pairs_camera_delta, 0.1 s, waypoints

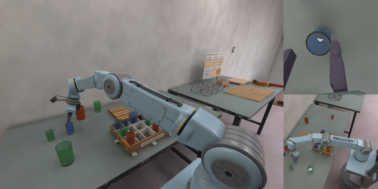R -417 130 724, -32 93 18, -42 -31 85, 52. Base. Camera 476, 1 -94 -35

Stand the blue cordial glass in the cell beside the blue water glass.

position x=+0 y=+19 z=+7 rotation rx=+0.0 ry=-0.1 rz=+0.0 | base forward=+0 left=+0 turn_left=+0.0
